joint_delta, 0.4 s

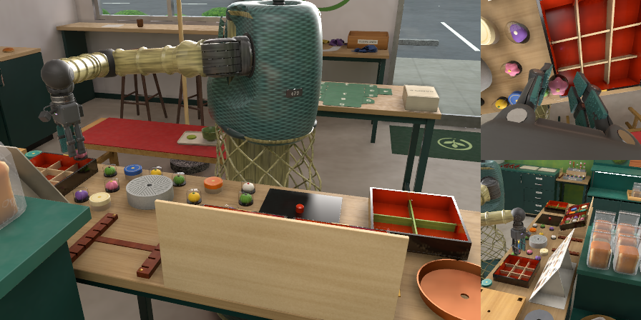R joints 99 139 89 125 -93 -98 49, 154 -741 960, 0 1 -100, -90 -44 0, 41. Torso joints 638. Base. Camera 1458 -632 1460, -86 29 -42, 33 94 -1

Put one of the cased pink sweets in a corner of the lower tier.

R461540495491498542621495 T498 B500500500
